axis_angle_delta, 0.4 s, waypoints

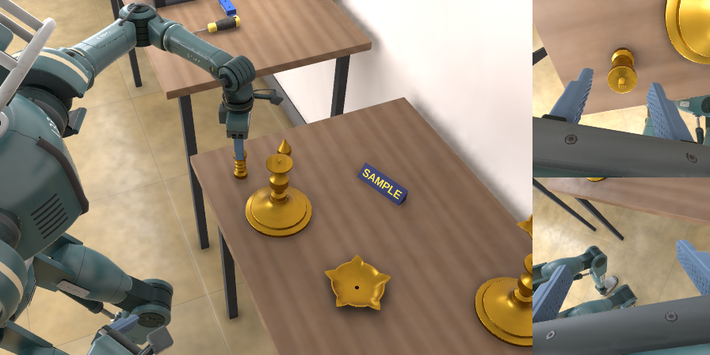R 345 -270 277, 23 70 -67, 84 -49 -23, 110. L 409 338 102, 0 2 -100, -3 -100 -2, 58. Base. Camera 507 -647 1032, -3 69 -73, 100 4 0

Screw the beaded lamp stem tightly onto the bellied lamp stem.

left position: -0.3 -0.3 -5.5; rotation: -0.59 -0.51 -0.62 0.6; gripper: 4.9
base: 0.0 0.0 0.0
